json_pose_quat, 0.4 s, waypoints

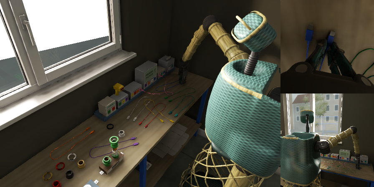R 687 -566 20, -3 -7 -100, -94 35 1, 15. Camera -109 1064 1162, 52 -62 -59, -77 -64 1
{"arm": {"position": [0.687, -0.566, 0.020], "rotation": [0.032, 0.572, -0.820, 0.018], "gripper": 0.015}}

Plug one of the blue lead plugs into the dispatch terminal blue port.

{"arm": {"position": [0.686, -0.566, 0.044], "rotation": [0.032, 0.589, -0.807, 0.018], "gripper": 0.000}}
